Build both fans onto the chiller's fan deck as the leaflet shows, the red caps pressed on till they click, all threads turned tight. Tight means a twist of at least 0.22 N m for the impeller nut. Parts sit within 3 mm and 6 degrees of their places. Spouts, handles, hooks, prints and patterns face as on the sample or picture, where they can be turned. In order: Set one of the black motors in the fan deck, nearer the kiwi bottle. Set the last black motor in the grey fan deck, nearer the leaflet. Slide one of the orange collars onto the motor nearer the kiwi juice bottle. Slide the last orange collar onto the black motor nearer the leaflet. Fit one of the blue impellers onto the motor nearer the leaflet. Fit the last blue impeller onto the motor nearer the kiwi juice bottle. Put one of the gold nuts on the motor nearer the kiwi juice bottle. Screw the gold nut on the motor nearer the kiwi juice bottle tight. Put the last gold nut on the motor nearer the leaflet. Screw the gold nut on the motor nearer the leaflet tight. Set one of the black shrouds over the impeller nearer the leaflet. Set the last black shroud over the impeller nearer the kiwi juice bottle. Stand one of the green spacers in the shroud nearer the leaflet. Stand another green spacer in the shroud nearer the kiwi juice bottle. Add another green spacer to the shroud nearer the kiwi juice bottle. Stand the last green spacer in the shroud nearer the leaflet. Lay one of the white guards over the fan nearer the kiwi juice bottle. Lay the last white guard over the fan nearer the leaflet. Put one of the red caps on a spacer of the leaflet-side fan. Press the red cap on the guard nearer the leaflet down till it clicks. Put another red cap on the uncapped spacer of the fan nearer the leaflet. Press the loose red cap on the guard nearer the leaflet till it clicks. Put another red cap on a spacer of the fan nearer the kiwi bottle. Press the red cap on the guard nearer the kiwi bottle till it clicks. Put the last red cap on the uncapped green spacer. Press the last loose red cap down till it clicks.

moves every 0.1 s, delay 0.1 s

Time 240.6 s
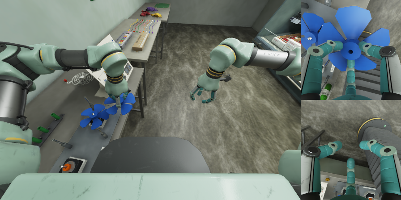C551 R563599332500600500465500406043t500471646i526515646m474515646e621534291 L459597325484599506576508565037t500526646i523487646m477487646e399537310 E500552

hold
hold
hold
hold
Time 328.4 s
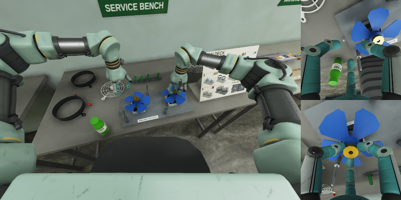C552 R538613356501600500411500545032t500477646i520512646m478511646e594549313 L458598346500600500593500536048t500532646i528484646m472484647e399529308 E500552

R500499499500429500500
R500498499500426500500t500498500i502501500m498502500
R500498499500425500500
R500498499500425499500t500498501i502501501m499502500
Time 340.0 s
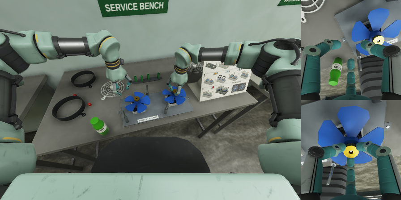C552 R538613356500600500583500445026t500479645i519510646m482510646e591535313 L458598345500600500593500536048t500532646i528484646m472484647e399528308 E500552

R500498498500578500500
R500498498500579500500
R500499498501579500500e500510501
R500499498501579500500
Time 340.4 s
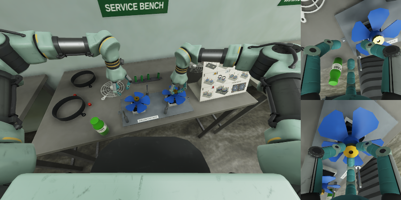C552 R538613356501600500516500401026t500479645i519510646m481510646e592538313 L458598345500600500593500536048t500532646i528484646m472484647e399528308 E500552

R500498498501578500500
R500498498500578501500
R499498498500578501500i483495492
R499498499500578501500
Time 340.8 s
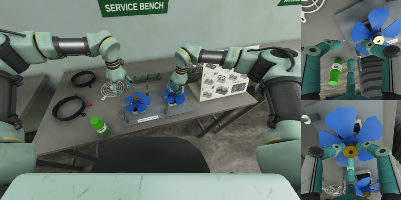C552 R538613356500600500438500422026t500479645i518509645m481510646e593541313 L458598345500600500593500536048t500532646i528484646m472484647e399529308 E500552

R499498499500578500500
R500498499500578500500
R500498499500578500500
R500499499501579500500
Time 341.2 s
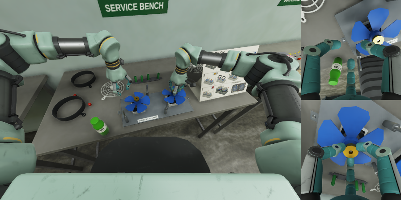C552 R538613356500600500400500493026t500479645i518510646m481510646e593545313 L458598346500600500593500536048t500532646i528484646m472484647e398529308 E500552

R500498499501574500500t500508497i487496494m512493494
Rt500503499i496498498m504497498
R500498498500519500500t500499500i501500500m499500500
R500499499500482500500t500498500i502501500m498501500
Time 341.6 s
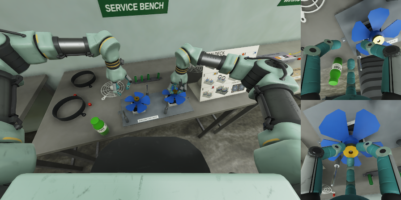C552 R538613356500600501420500560028t500478646i519510646m480510646e594550313 L458598346500600500593500536048t500532646i528484646m472484647e399529308 E500552

R500499499500455500500t500497500i502502500m497501500
R500499499500437500500t500497500i502502500m498501500
R500499499500429500500
R500498498500426500500i502502500m498502500
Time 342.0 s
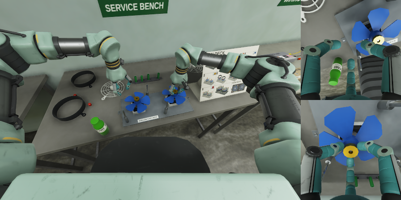C552 R538613356500600501400500510034t500475646i521512646m478511646e594547313 L458598346500600500593500536048t500532646i528484646m472484647e399529308 E500552

R500498498500425499500t500498500i502502500
R500498498500425499500t500498501i502501501
R500499499500425499500t500498501i502501501
R500499499500425500500m499501501
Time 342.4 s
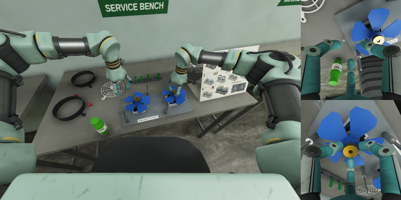C552 R538613356500600500417501444038t500473646i523514646m476513646e593544313 L458598346500600500593500536048t500532646i528484646m472484647e399529308 E500552

R500499499500424500500
R500499499500424500500m500501500
R500498498500424499500
R500498498500425499500
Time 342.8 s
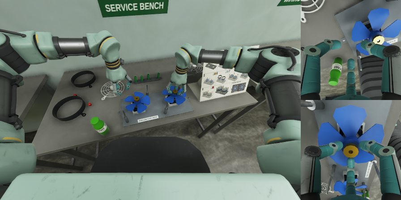C552 R538613356500600500493500400040t500472647i524514647m476514647e592540313 L458598346500600500593500536048t500532646i528484646m472484647e399529308 E500552

R500498499500425499500
R500499499500425500500
R501499499500425500500
R501499499500425500500
